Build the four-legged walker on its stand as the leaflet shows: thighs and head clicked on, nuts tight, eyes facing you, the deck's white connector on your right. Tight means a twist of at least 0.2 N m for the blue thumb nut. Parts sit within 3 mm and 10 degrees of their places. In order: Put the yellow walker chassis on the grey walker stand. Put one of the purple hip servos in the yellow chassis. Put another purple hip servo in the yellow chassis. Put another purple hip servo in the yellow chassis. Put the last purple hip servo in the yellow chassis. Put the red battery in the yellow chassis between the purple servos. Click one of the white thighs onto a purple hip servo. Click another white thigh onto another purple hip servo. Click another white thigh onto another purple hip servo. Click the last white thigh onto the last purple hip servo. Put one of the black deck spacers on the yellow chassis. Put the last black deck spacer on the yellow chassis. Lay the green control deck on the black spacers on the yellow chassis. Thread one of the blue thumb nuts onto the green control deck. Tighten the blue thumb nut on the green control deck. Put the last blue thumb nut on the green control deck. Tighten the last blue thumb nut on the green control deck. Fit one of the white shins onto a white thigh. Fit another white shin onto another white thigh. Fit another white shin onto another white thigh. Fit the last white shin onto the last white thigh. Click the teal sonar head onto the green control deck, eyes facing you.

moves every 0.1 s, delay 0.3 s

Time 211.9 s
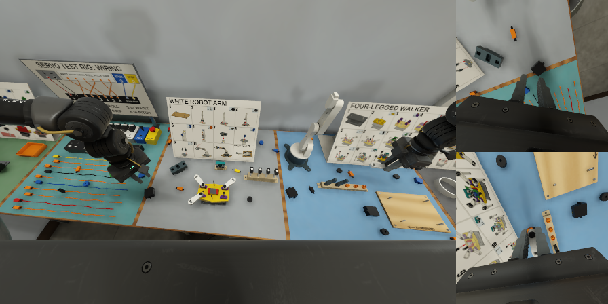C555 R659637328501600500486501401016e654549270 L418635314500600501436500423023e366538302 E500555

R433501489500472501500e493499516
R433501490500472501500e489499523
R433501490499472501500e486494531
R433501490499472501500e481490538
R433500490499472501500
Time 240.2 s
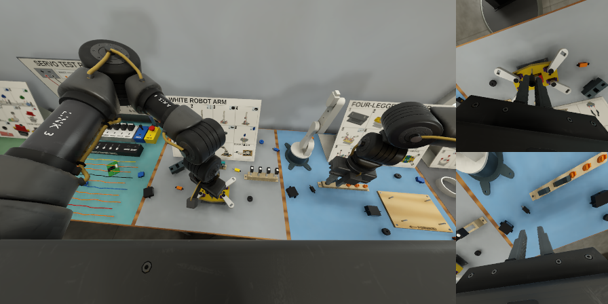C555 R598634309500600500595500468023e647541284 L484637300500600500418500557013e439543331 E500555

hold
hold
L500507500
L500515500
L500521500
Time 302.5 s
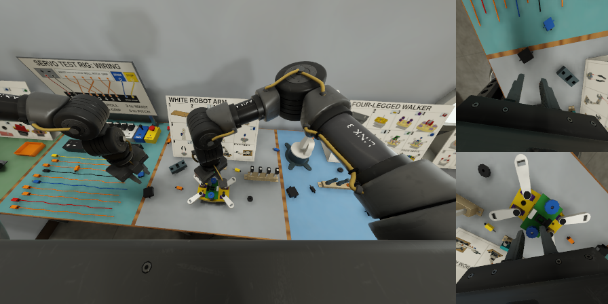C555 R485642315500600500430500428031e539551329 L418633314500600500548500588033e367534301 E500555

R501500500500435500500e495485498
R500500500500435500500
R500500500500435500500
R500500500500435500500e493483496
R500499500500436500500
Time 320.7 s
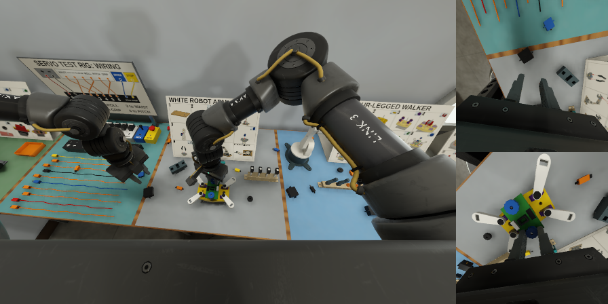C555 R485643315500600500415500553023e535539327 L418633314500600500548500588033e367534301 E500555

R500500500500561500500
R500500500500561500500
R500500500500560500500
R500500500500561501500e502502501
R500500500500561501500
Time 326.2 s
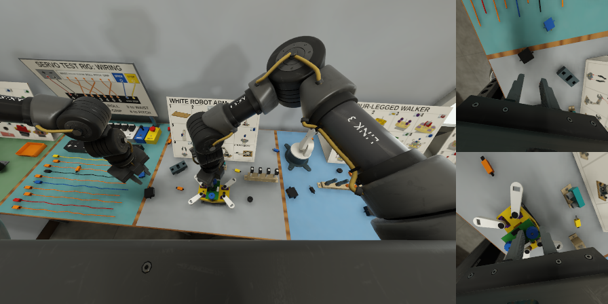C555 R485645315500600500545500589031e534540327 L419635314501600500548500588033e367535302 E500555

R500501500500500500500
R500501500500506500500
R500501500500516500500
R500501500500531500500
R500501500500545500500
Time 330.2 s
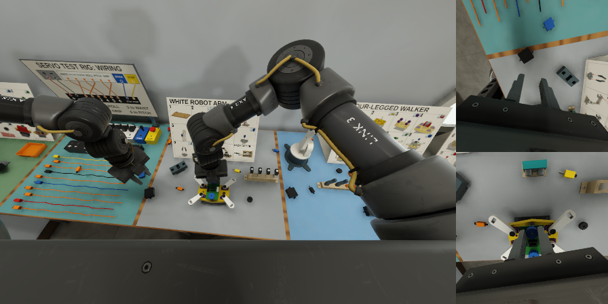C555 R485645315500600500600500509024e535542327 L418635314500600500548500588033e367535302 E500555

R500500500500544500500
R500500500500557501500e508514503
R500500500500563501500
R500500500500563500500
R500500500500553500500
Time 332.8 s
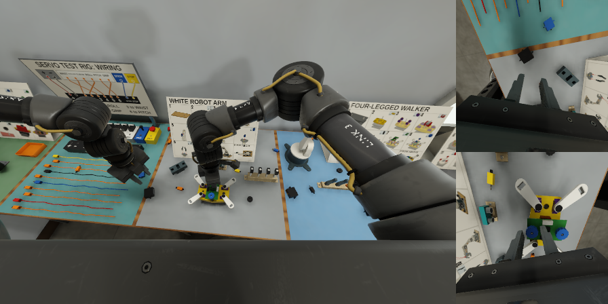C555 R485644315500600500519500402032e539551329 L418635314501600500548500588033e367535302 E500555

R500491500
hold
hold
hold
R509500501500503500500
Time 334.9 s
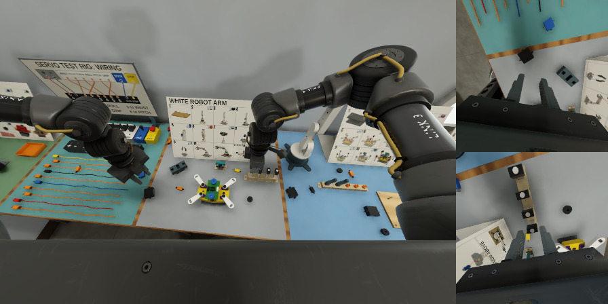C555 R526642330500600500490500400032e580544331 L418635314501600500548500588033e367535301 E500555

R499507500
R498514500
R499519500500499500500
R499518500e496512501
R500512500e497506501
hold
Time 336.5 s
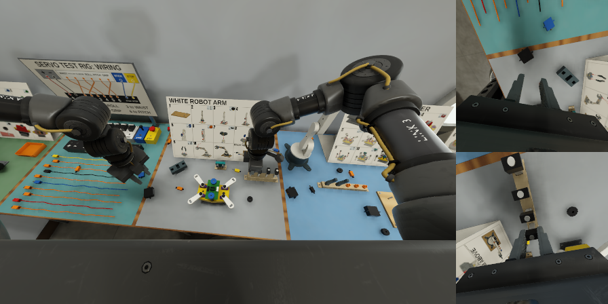C555 R526649331500600500491500400022e579549331 L418634314500600500548500588033e367535301 E500555

R500480500
R500463500
R499452499500499499500
R494442497500494499500e497453495
R487443492499486499500
R474455486499473500500
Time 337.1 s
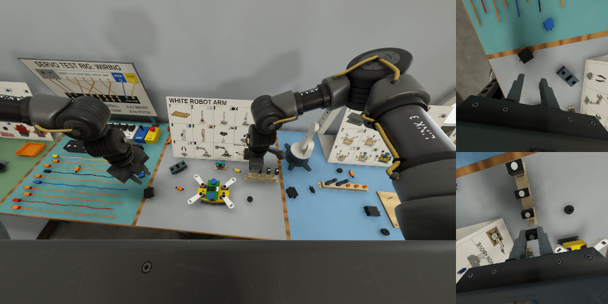C555 R526642330499600500491500400022e580544331 L418634314500600500548500588033e367535301 E500555

R464473480499462500500
R461489478500458499500
R465499480500461499500
R474513485500471500500e467505501
R483524491499481501500
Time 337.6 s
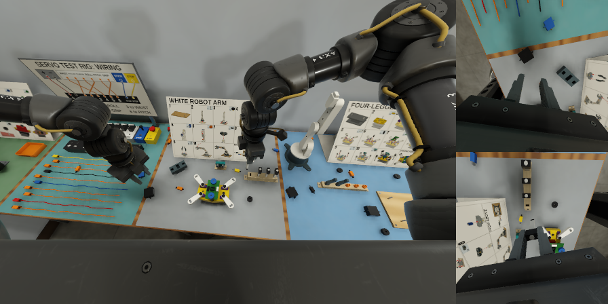C555 R517619326500600500524500403022e573526329 L418634314500600500548500588033e367535302 E500555

R492528496499491501500
R498525499
R500515500
R500506499501500500500
R500500499
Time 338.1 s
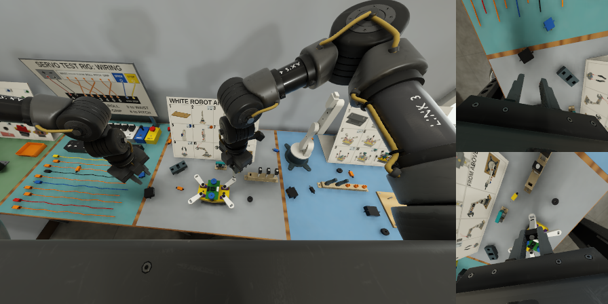C555 R505626319501600499564499423022e558530330 L418635314501600500548500588033e367535302 E500555

hold
hold
hold
hold
hold
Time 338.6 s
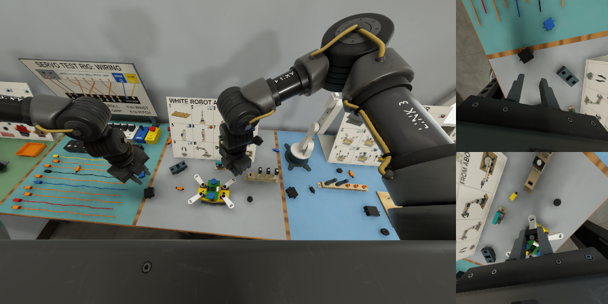C555 R505630319501600500564500423022e558533331 L418635314501600500548500588033e367535302 E500555

hold
R500501500500500501500
R501502501501501501500
R501504500
R501505500
R500506499
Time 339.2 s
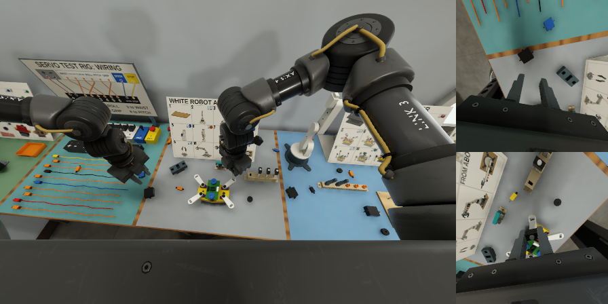C555 R505630319500600500564500423022e558533331 L418635314501600500548500588033e367535302 E500555

R500507500
hold
hold
hold
hold
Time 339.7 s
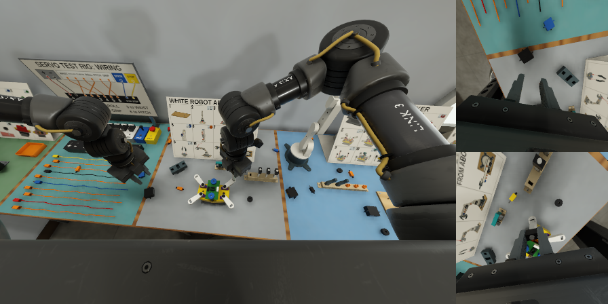C555 R506633319500600501563501423022e558535331 L418635314501600500548500588033e367535302 E500555

R500507500
R500515500
R501523499
R501525500
R500524500
R500522500
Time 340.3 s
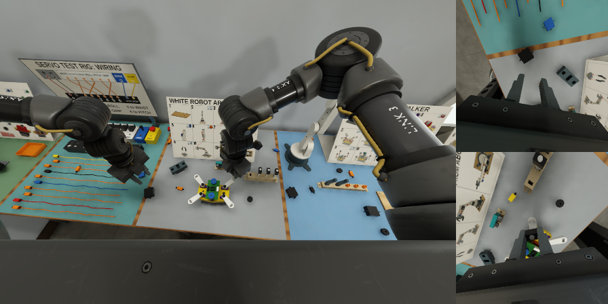C555 R506637319500600501563501423022e558538331 L418635314500600500548500588033e367535302 E500555

R500517499
R500511500500500501500
R500505500
hold
hold
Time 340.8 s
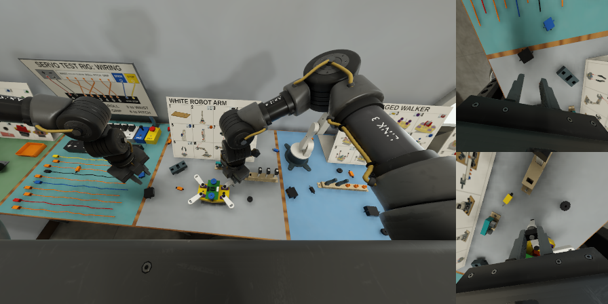C555 R506648319500600501563501423022e556547332 L418635314500600500548500588033e367535302 E500555

R500500500500500500510
R500500500500500500508
hold
R501499500
R501498500
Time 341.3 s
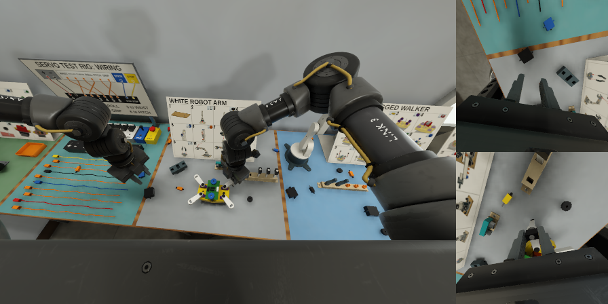C555 R506648319499600501563501423032e557548332 L418635314500600500548500588033e367535302 E500555

R500493500e499489500
R500487500e498486499
R499482499
R500483499
R500488500
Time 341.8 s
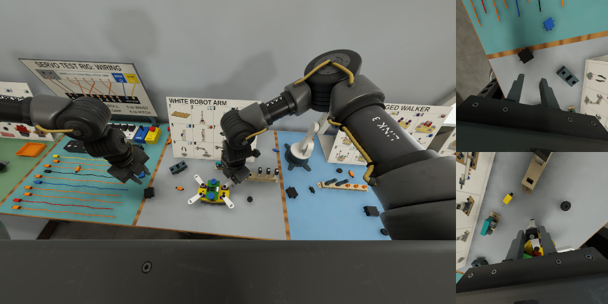C555 R506647319499600501563501423030e557547332 L418635314500600500548500588033e367535301 E500555

hold
hold
hold
R509500503500506500500
R519501507500514499500
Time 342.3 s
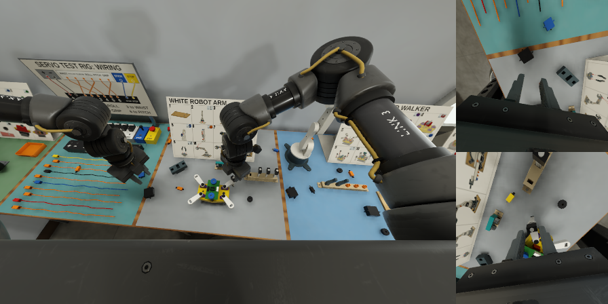C555 R505641319499600501563501423030e557541332 L418635314500600500548500588033e367535302 E500555

R535501512499526499500
R546502516499535500500
R554502519500540500500
R553502518500538499500e552501494
R543502515500531499500e540499493
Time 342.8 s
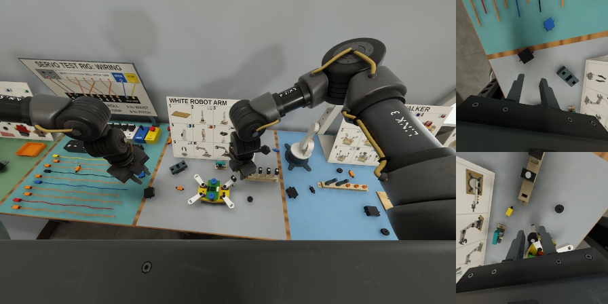C555 R515641322500600500543500410030e564542332 L419635314501600500548500588033e367535302 E500555

R529501510500522500500
R514501505500512500500
R505499502
hold
hold
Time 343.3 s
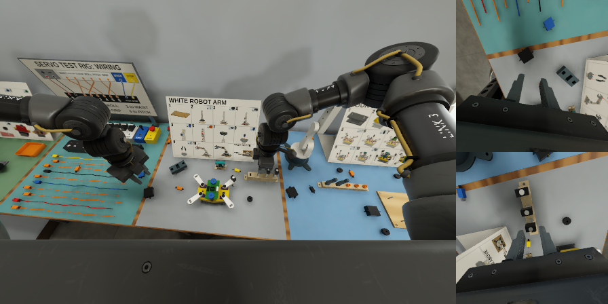C555 R535642329500600500492500400030e587543329 L418634314500600500548500588033e367534301 E500555

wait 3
R499507500500501500500
R498514500
R498519500
R499517500
R500511500
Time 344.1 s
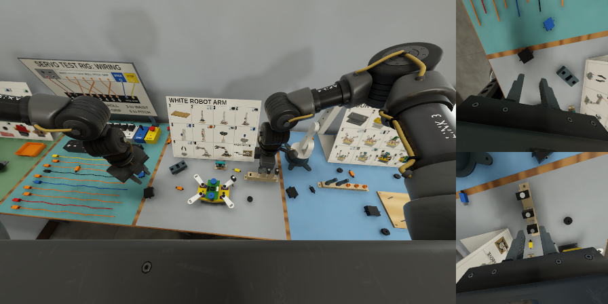C555 R535642330500600500490500401030e588543329 L418634314500600500548500588033e367534301 E500555

hold
hold
R500500499500500500470
hold
hold
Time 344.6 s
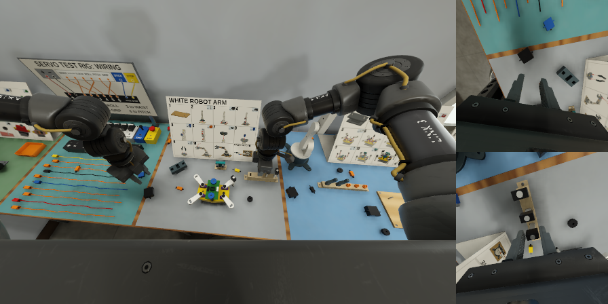C555 R535649330500600500489500401030e587549330 L418634314500600500548500588033e367534301 E500555

hold
hold
hold
R500490500
R500478500
R499460499500499500500
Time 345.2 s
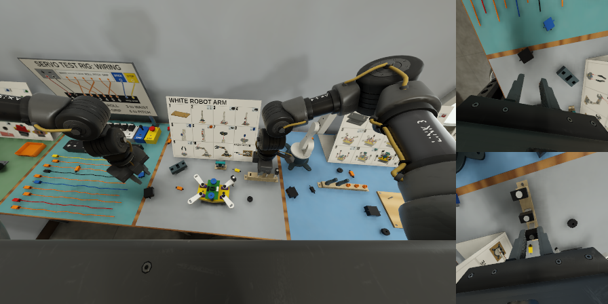C555 R535649330500600500489500401022e587549330 L418634314500600500548500588033e367534301 E500555

R497448497500495500500e501458496
R492440492500484500500e496449494
R487442485499472499500
R482459478499462499500
R478476475499455500500
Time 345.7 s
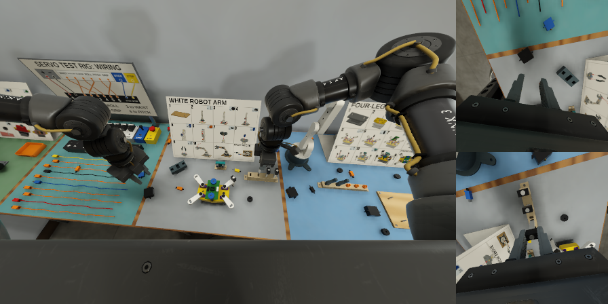C555 R534633329500600501494501400022e588539329 L418635314500600500548500588033e367535301 E500555

R476492473499451500500
R476498473500450500500
R476500473500451500500e467494503
R477500472499451500500
R476499472499451500500
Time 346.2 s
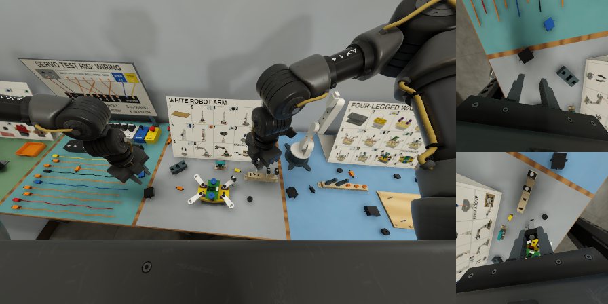C555 R525618318501600500560499420022e580523327 L418634314500600500548500588033e367535301 E500555

R477500473499451501500
R477500473500451501500
R477500473500451501500e464497497
R478500474500453500500
R479502476499457500500
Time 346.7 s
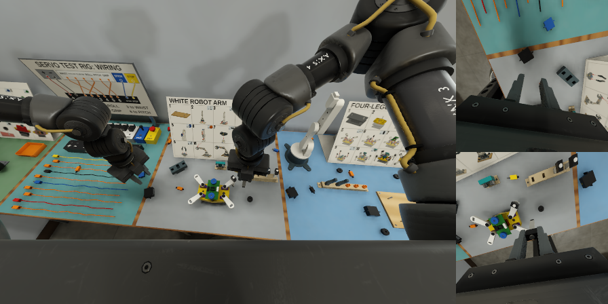C555 R513618305501600500600499491022e564522328 L418635314500600500548500588033e367535302 E500555

R484512481499466500500
R489522487500477501500
R495528494500488501500
R499526498
R501516500
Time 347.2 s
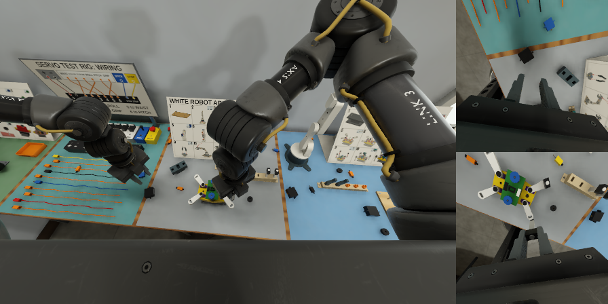C555 R504621293501600500582500557022e547523327 L419635314501600500548500588033e367535302 E500555

hold
R500500499
hold
hold
hold
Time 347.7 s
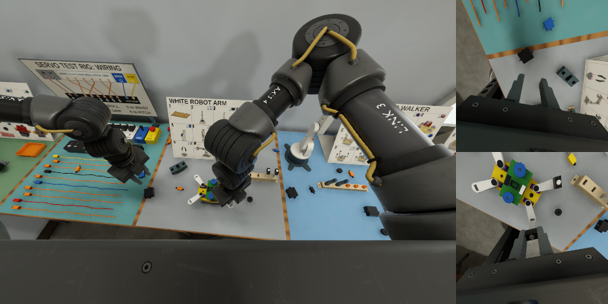C555 R503630292500600500578500563022e543533328 L418635314500600500548500588033e367535301 E500555

hold
R501502500
R501504500501500500500
R501506500
R501505500
R500506500
R500506500
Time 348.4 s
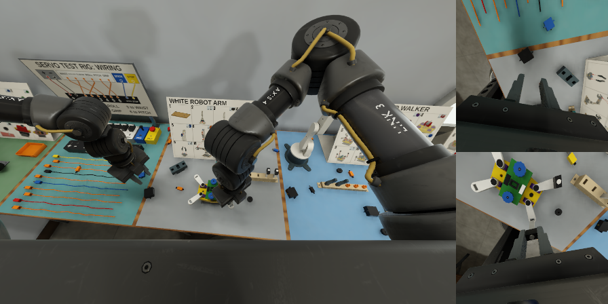C555 R503631292500600500578500563022e543533328 L418635314500600500548500588033e367535302 E500555

R500505500
hold
hold
hold
R500507500
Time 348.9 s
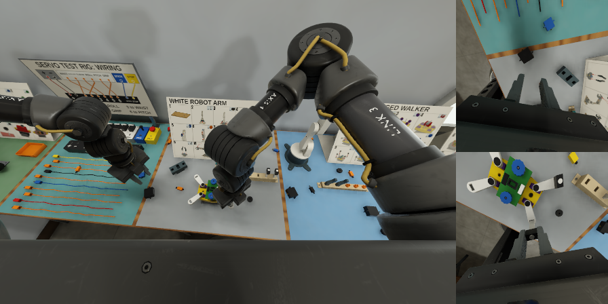C555 R503633292500600500578500563022e542536328 L418635314500600500548500588033e367535302 E500555

R501515500
R501522499
R500525500500500501500
R500525500e498519501
R500522500e497519500
R500516500e498513500
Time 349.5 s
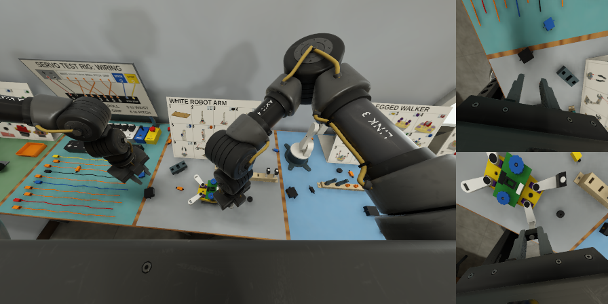C555 R503638292500600500578500563022e542541329 L418635314500600500548500588033e367535302 E500555

R500511499e500511500
R500505500
hold
hold
R500500500500500500510
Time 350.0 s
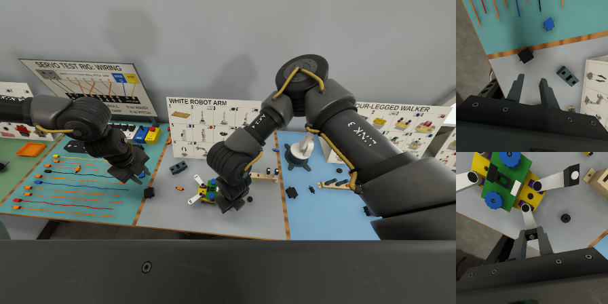C555 R503648292499600500578500563022e541549329 L418635314500600500548500588033e367535302 E500555

R500500500500500500508
hold
hold
R501499500
R501493500
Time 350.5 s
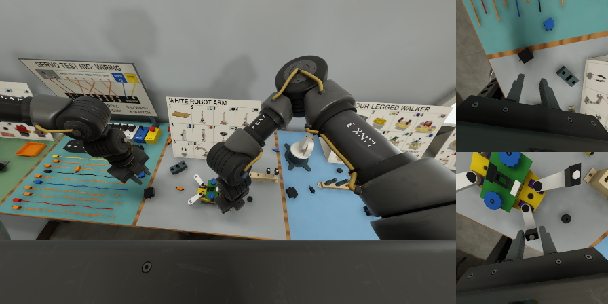C555 R503648292499600500578500563030e541549329 L418635314500600500548500588033e367535302 E500555

R500486500
R500482500
R500483500
R501489500
hold
R500500500
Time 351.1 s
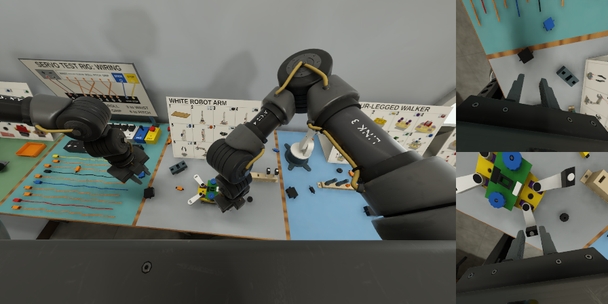C555 R503644292499600500578500563030e541545329 L418635314500600500548500588033e367535301 E500555

hold
R500500500
B498500504
B492500516
B483500534
L498499497500499500500 B475499551
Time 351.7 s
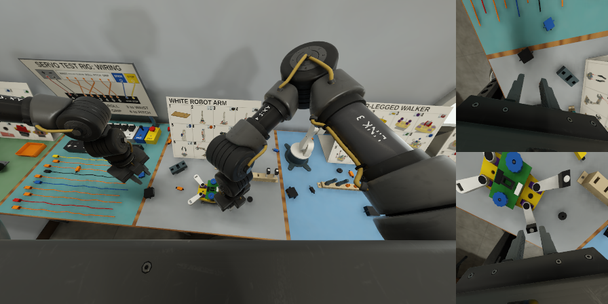C555 R503641292499600500578500563030e542543329 L418635314500600500548500588033e367535301 E500555

R497499496 B469498563
B466498569
L500500498 B466498568
B468498563
B474499552
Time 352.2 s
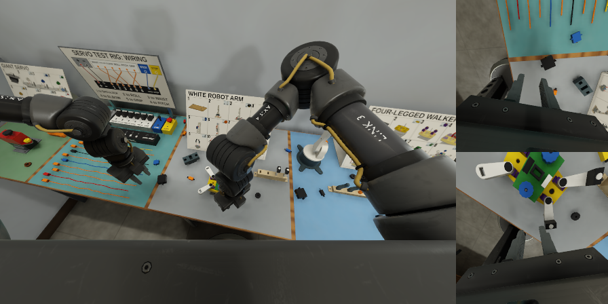C555 R503641292499600500578500563030e542543329 L418635314500600499547500588033e367535301 E500555

B481499536
L501500502 B490500519
R502500502
L503500504
hold
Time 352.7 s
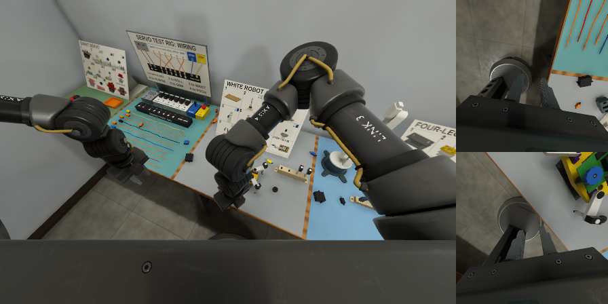C554 R503641293500600501578500563030e542543330 L418635314501600500547500588033e367535302 E500555

hold
hold
hold
hold
hold
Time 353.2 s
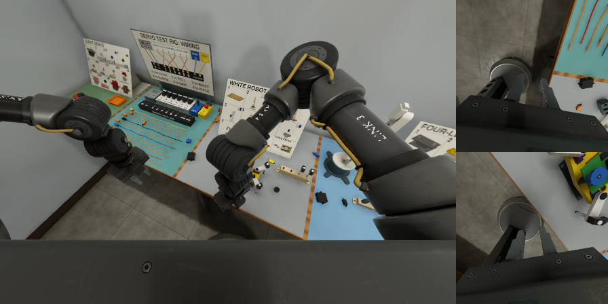C555 R503641292499600500578500563030e541543329 L418635314500600500547500588033e367535301 E500555

R508500504500503500491
R517500507500507500500
R530500514500512500500
R540501519500516500500
R550501524500519500500
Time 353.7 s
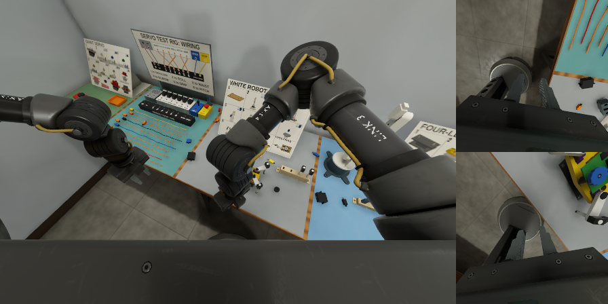C555 R504641292499600500579500562028e542543329 L418635314500600500547500588033e367535302 E500555

R555501526500521500500
R556501527500522500500e572496496
R557501527500523500500e573495490
R556500527500523500500e572494485
R556500527499523500500
